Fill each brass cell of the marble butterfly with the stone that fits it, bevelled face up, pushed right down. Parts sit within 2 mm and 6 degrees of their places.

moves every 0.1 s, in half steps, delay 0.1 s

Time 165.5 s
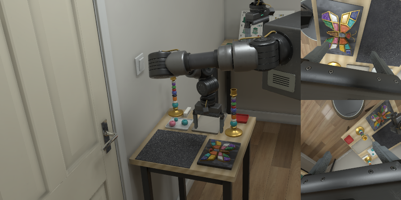C525 R608629663500600500422500437110e652547707 L545713621500600501411499547110e497620592

L483452476e491438475
L488468483e495458480
hold
L499496498
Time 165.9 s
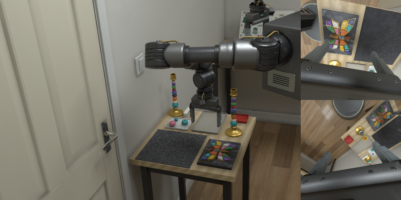C525 R608629663500600500422500437110e652548707 L542705618500600500411500547110e496611587

hold
hold
hold
L500500500
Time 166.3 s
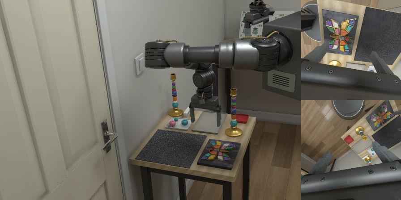C525 R608629663500600500422500437110e652547707 L542705618500600500412500547110e496611588

hold
hold
hold
hold
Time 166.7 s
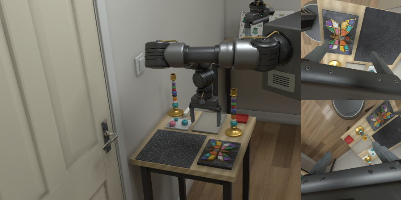C525 R608629663500600500422500437110e652547707 L542705618500600500412500547110e496611587

done
